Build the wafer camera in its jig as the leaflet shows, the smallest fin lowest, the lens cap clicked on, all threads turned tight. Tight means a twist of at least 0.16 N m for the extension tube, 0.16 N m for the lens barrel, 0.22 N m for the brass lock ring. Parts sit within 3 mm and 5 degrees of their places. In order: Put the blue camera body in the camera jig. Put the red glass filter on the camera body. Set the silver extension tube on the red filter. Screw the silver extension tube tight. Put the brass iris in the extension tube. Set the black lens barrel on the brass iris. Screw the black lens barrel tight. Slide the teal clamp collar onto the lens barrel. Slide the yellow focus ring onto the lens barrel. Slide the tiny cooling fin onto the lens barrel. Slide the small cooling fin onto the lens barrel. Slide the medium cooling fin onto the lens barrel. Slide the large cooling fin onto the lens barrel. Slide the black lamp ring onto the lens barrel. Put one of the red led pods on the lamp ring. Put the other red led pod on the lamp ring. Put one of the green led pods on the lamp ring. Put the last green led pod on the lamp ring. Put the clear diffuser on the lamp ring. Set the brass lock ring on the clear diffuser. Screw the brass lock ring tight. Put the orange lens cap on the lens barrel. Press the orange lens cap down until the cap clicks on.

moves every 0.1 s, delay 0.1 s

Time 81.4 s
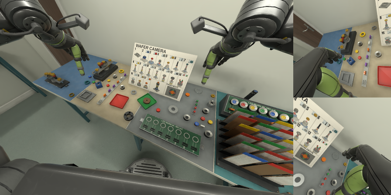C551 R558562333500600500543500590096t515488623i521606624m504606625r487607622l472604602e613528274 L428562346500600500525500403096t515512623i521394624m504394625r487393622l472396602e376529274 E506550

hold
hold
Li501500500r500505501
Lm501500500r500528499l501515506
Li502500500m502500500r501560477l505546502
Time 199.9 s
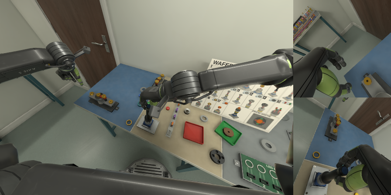C551 R500595312499600500426499567016t515531624i524562625m505562625r490543556l478542550e594531293 L400595357500600500581500441041t515481624i524426625m506425625r490460566l478461560e375540279 E506550

hold
hold
R501500498
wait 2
Rt502518494i497489496m501490496
R501500498499503499500t502520494i497488496
R501500498499515499500
R500500498500528499500t502520493
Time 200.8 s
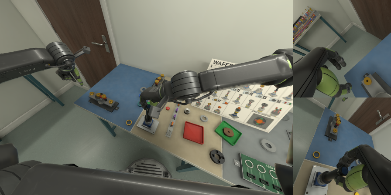C551 R500595311499600500427500568016t515531624i523562625m507562625r490543556l478542550e594531293 L400595357500600500581500441041t515481624i524426625m506425625r490460566l478461560e375540279 E506550

R500500498500539499500t504521493e465488514
R500501498500547499500
R500501499500550499500
R500501499501550499500
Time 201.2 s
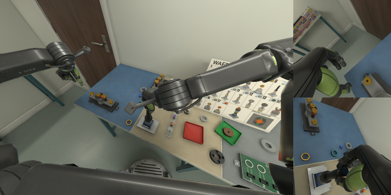C551 R500595311500600499472500596016t513531624i523561625m507563625r490543556l478542550e581526299 L400595357500600500581500441041t515481624i524426625m506425625r490460566l478461560e375540279 E506550

R501500499501550499500e449494509
R502500499500550500500
R501500499500550500500e458500503
R501500498500550499500e465517508
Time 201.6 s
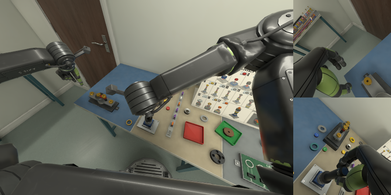C551 R500595312499600500544501590016t514531624i523561625m507562625r490543556l478542550e561524303 L400595357500600500581500441041t515481624i524426625m506425625r490460566l478461560e376540279 E506550

R501500498500550499500e474527510
R501500499500550499500t505521493
R501500499500550499500
R501500499500550499500e487507501
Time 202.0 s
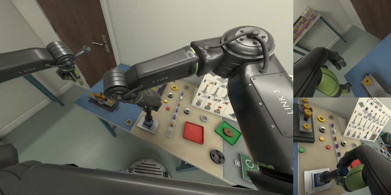C551 R500595312500600500593500536016t514531624i523561625m507562625r490543556l478542550e549531306 L400595357500600500581500441041t515481624i524426625m506425625r490460566l478461560e376540279 E506550

R501500499500549500500
R501500499501549500500
R502500499500549500500
R502499499500550500500
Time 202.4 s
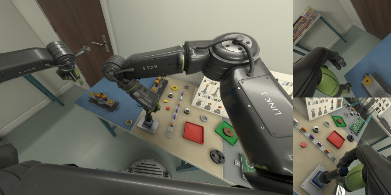C551 R500595312500600500589500455016t514531624i523561625m507562625r490543556l478542550e547535307 L400595356500600500581500441041t515481624i524426625m506425625r490460566l478461560e376540279 E506550

R501499499500549500500t506522493m499490496e518515504
R501500499500549500500e521510503
R502500498500549500500
R502499498500546500500
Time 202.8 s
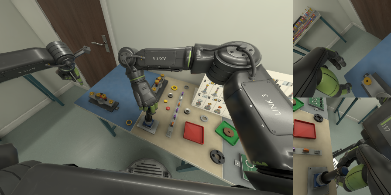C551 R500595312500600500544500410016t515531624i523561625m507562625r490543556l478542550e554538307 L400595356500600500581500441041t515481624i524426625m506425625r490460566l478461560e376540279 E506550

R501499498500529500500
R501499499500510500500
hold
hold
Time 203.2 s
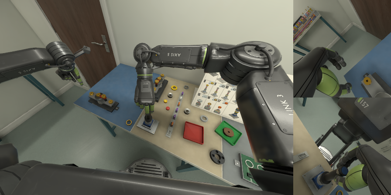C551 R500595312500600500501500400016t515531624i523561625m507562625r490543556l478542550e562538307 L400595356500600500581500441041t515481624i524426625m506425625r490460566l478461560e375540279 E506550

R501499498t503516495i499492497m499492497
R501499497t501506499i500497499m500497499
Rt500499500i500501500m500501500
R501499498500498500500t500497500i499503500m501503500
